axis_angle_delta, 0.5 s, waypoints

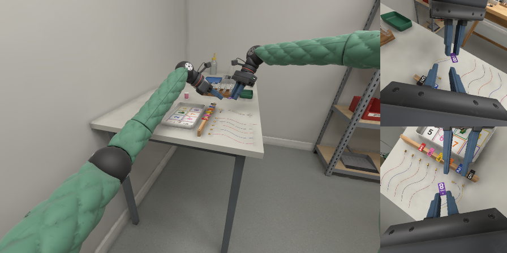R 806 -531 89, -5 50 -87, 100 9 0, 15. L 840 -469 90, -22 -79 -57, -96 27 0, 28. Camera 147 -41 344, 82 -32 -47, -37 -93 0

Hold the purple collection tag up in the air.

right position: 1.2 -3.0 0.2; rotation: 0.00 -0.03 -1.00 16.6; gripper: 1.1
left position: -1.0 -3.2 0.3; rotation: -0.16 0.08 0.98 2.9
